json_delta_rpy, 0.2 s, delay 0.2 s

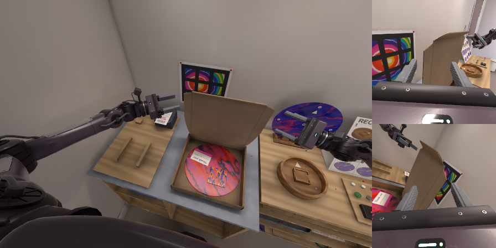R 630 -229 1127, 33 94 2, 76 -28 58, 70. L 612 226 1133, 58 -82 1, -82 -58 -1, 70. Base. Head 17 49. Camera 131 23 1579, 63 20 -75, 30 -95 0

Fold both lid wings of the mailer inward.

{"right": {"position": {"x": -3.9, "y": -1.2, "z": -21.5}, "rotation": {"roll": 4.2, "pitch": 9.1, "yaw": -4.0}}}
